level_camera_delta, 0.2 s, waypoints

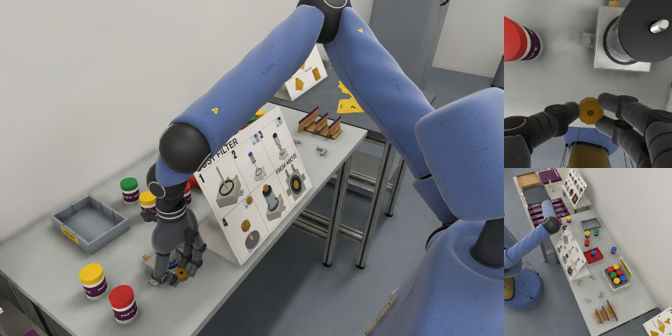R -157 682 571, 0 100 0, 54 0 84, 18, tips 0 -21 176, 15 21 177, -15 19 177. Base. Camera 774, 1 56 83, 100 -1 0

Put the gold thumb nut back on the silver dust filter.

R490471523500466499486t500515494i500488496m500489496 B500500500
